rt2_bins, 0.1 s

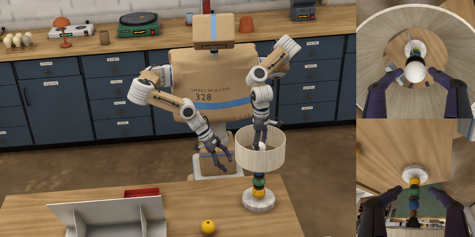R 380 5 173, 23 51 -83, -91 41 0, 56, tips 0 -37 146, 0 36 146. L 441 134 295, 0 0 -100, 87 -50 0, 54, tips 0 36 146, 0 -35 147. Base. Camera 1934 -184 1328, -86 0 -51, 4 100 -7

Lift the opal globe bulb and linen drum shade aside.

0 128 128 128 128 128 128 141 128 128 128 128 128 128 128 129 128 128 128 86 157 128 124 128 128 132 128 128 128 128
